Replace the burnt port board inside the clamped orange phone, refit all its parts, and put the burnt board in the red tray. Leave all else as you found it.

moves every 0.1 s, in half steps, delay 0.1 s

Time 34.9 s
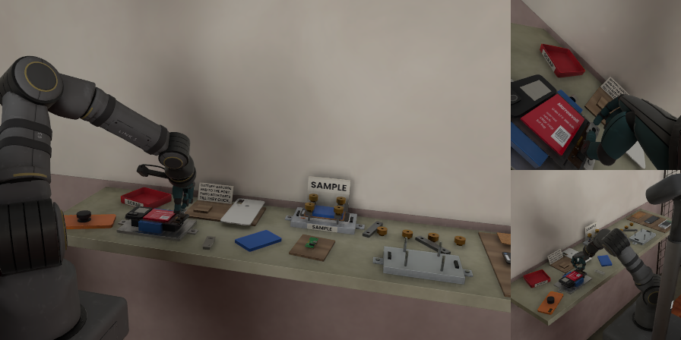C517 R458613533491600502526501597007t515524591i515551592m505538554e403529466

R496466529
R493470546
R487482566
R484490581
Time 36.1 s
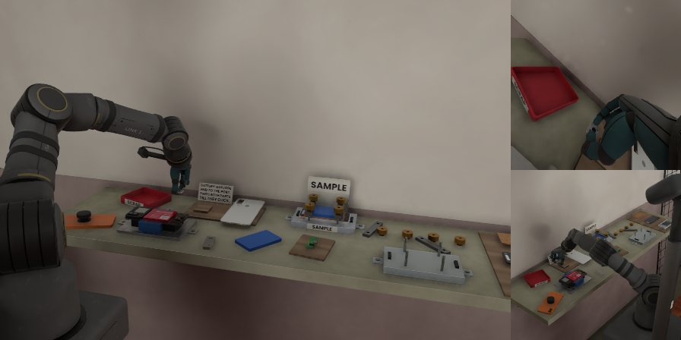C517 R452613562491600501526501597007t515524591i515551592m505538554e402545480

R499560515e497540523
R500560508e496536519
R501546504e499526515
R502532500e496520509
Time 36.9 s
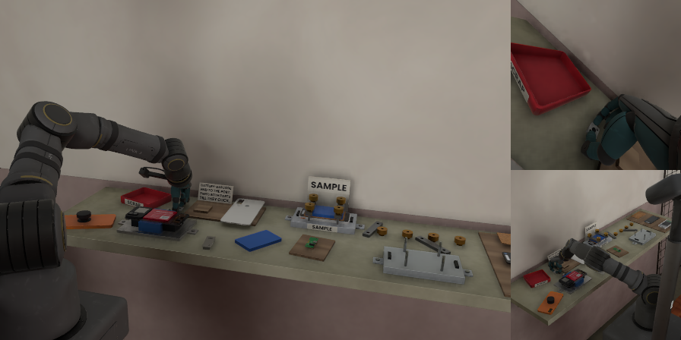C517 R452625564491600502526501597007t515524591i515551592m505538554e401552484

hold
Rt500502499i501496498
Rt500501499i500498499
Rt500499500i500501500
Rt500498500
Rt500497500i500502500
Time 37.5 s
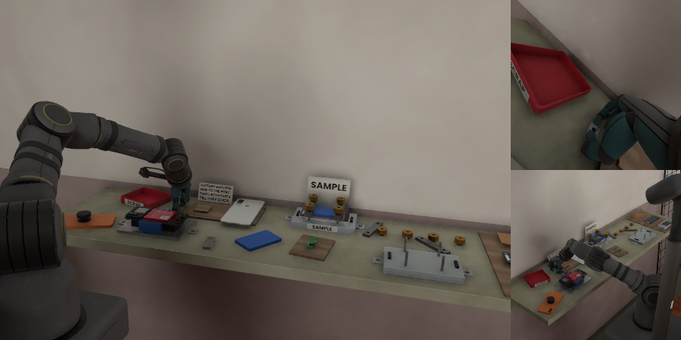C517 R452625564491600502526501597008t515524591i515552592m505538554e401552484

Rt500497500i500504500
Rt499493500i499509499m500499504
Rt499496500m500499506
Rt499498500m500499506
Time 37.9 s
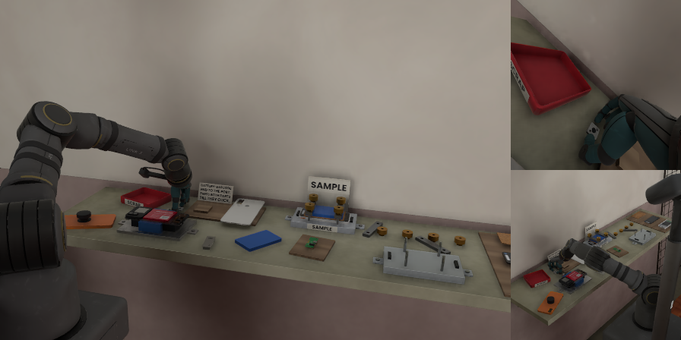C517 R452625564491600502526501597018t514517591i514560592m505536558e401552484

Rm500500505
R502496500
R502480500
R502458498500498500500
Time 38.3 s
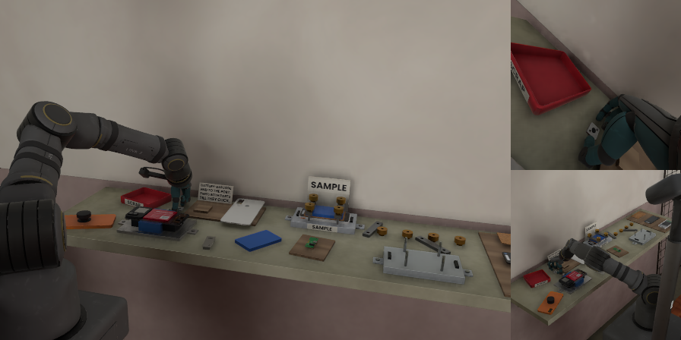C517 R452624564491600502526501597018t514518591i514561591m505536562e401552484

R501440494
R501432487500498498500
R504436481
R506442472500498498500
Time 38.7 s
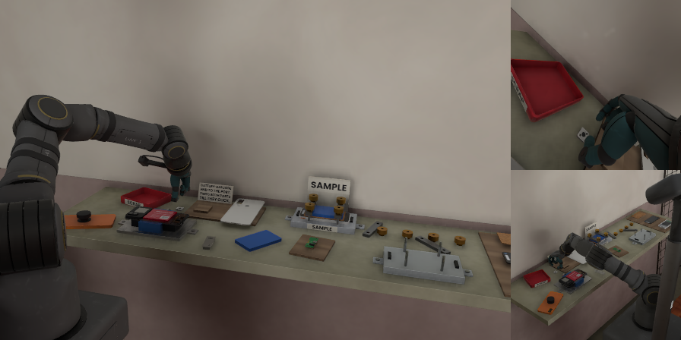C517 R452614562492600502525500597018t514518591i514561591m505536562e400547481

R507454464
R508466453500498498500
R511480438
R514488421500498498500
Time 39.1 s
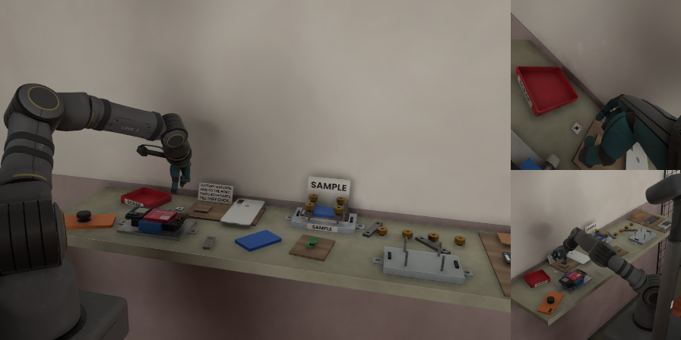C517 R454607553493600502524500597018t514518591i514561591m505536562e399541476

R519494398500498498500
R520498381
R520504381497498497500
R517510398
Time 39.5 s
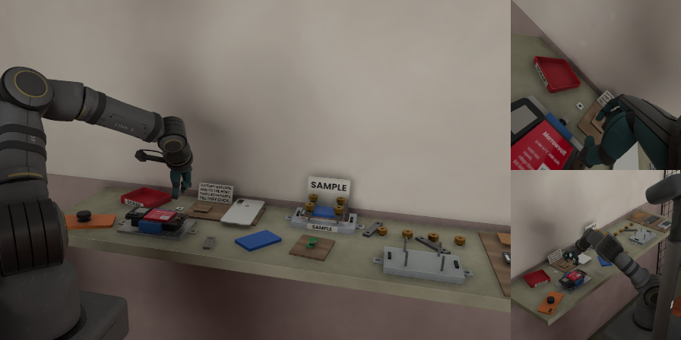C517 R457607537494600502523499597018t514518591i514561591m505536562e397532468

R513520428498498498500
R509524455
R505520476
hold
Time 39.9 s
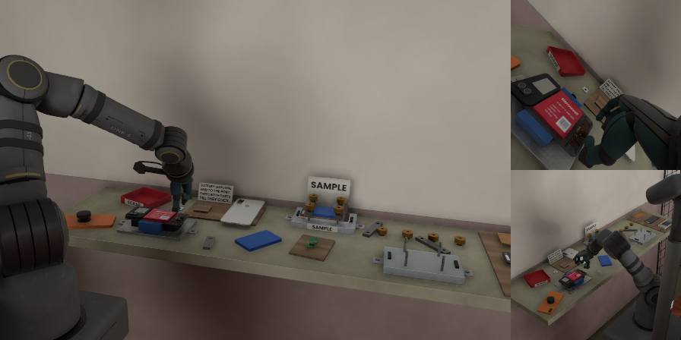C517 R458611527495600501522500598018t514518591i514561591m505536562e398529464

hold
hold
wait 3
R500512500
R500524500500498500500
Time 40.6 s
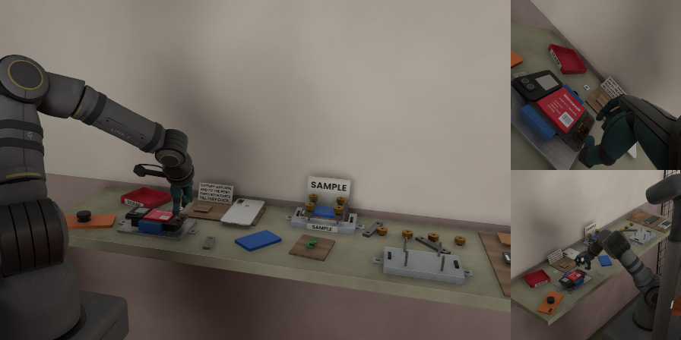C517 R458612527495600501522500598018t514518591i514561591m505536562e399529464

R500530500
R502526500
R502518500
R502514500
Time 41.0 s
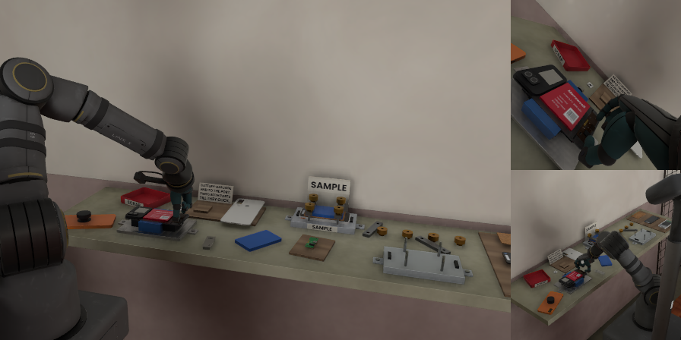C517 R458616527495600501521500598018t514518591i514561591m505536562e399531466

hold
hold
hold
Rt501503500i500498500
Rt501505500i500495500
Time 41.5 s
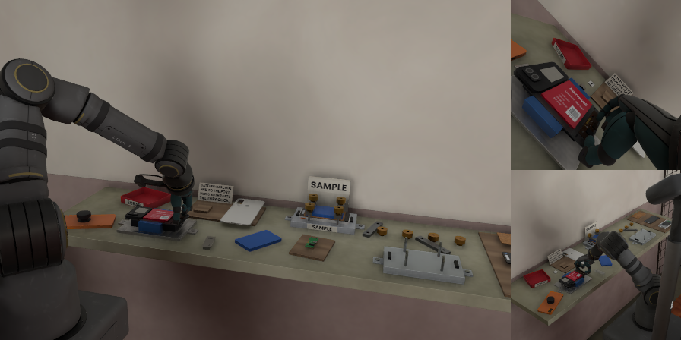C517 R458617527495600501521500598018t514518591i514560591m505536562e400531467

hold
Rt500503500i500495500
Rt500502500i501495500
Rt500502500
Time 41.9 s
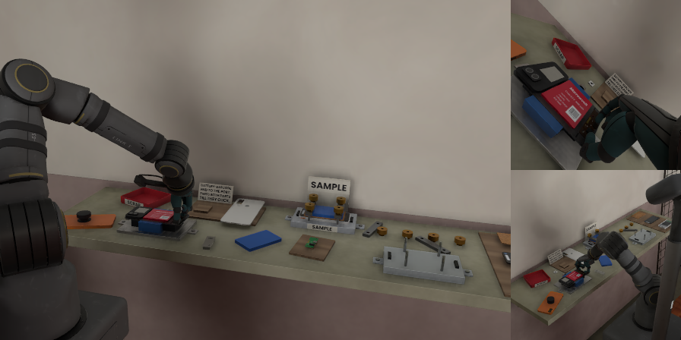C517 R458617527495600501521500598010t514523591i515554592m505536562e400531467

Rt500498500i500499500
R500500500t500501499i500498499m500500499
Rt500502498m500500497
Rt500504499i501496499
Rm500500497
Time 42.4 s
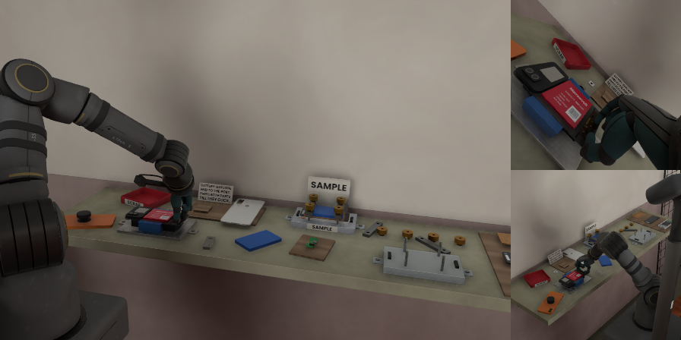C517 R458617527495600501521500598010t515523590i515554591m505537560e400531467

Rt500504499i501494498m500500497
hold
Rm500500497
hold
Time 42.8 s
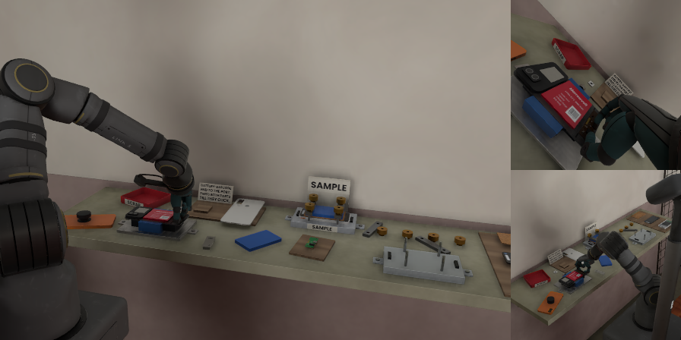C517 R458616527495600501521500598010t515523591i515554592m506537556e399531467

hold
R502498500m500500498
R502496502
R502494502
R502490500m500501499
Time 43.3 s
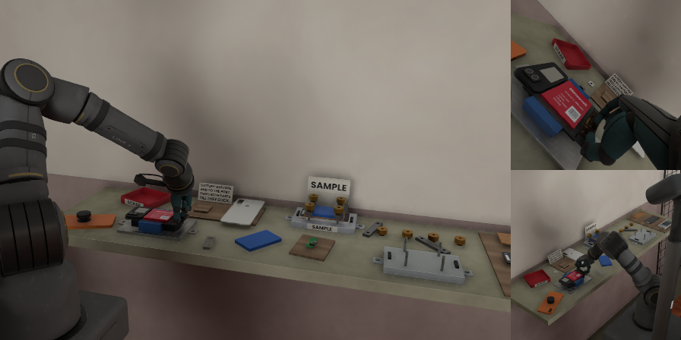C517 R458616527495600501521500598010t515523591i515553592m506537554e399531467

R500488500
R500486500
R500486500
R500478502502498500500
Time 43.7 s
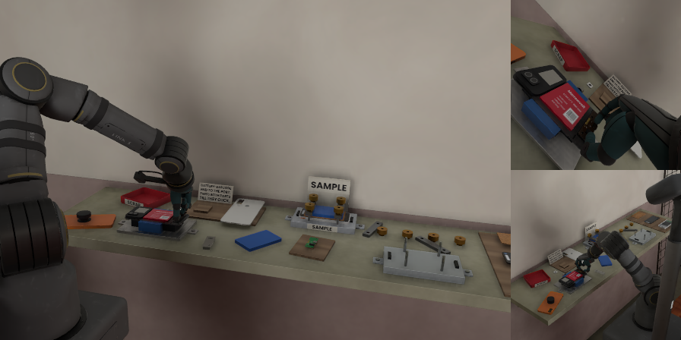C517 R458614527495600501521500598010t515523591i515553592m506538553e399530465

R497468507505494497500
R491462516507490496500
R485464526509488496500
R477472538512486498500
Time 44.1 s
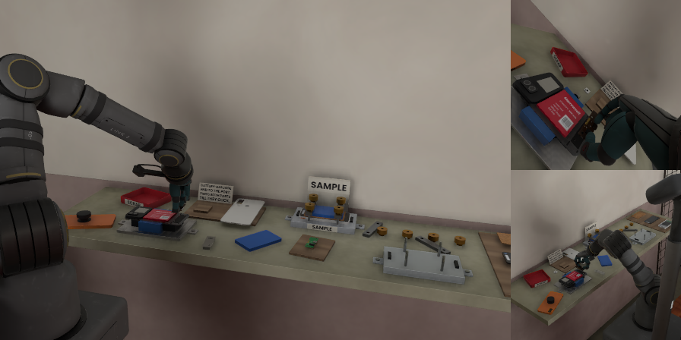C517 R457609529497600504517496598010t515523591i515553592m506538553e399528463

R470482551514482497500
R459490568517478494500
R450496582521474492500
R441498596519470492500
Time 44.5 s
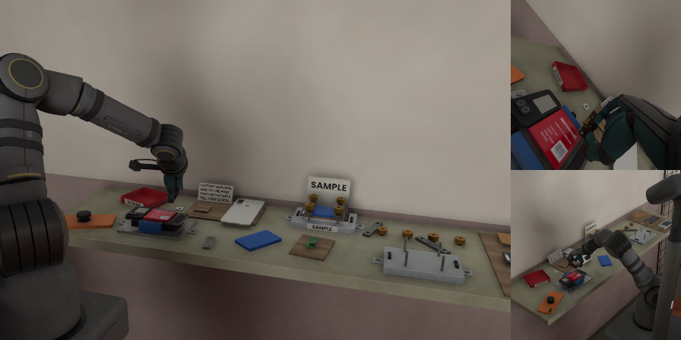C517 R451606539499599513505487599010t515523591i515553592m506538553e398529464

R436500605513468493500
R436500612503466495500
R435500616495466497500
R440500611489466498500
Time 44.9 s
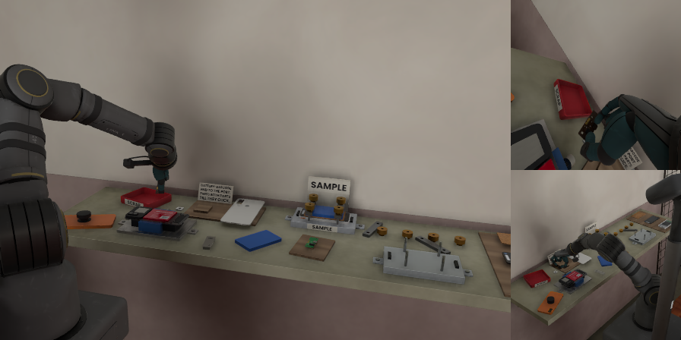C517 R440606557499599516486484598010t515523591i515553592m506538553e398536471

R445502599485470499500
R456506581484476501500
R465512565484480503500
R475522548486484503500e527562541
